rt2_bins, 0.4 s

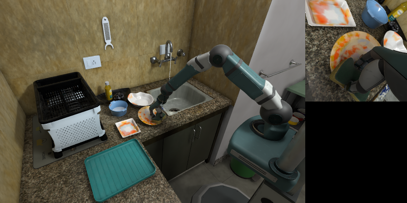R 611 186 26, -26 -9 -96, 92 29 -28, 35, tips 15 16 125, 22 66 125, 4 67 125. Base. Camera -19 775 762, 62 -54 -57, -65 -76 1

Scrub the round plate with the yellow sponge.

0 132 116 127 128 128 122 201 128 128 128 128 128 128 128 128 128 128 128 128
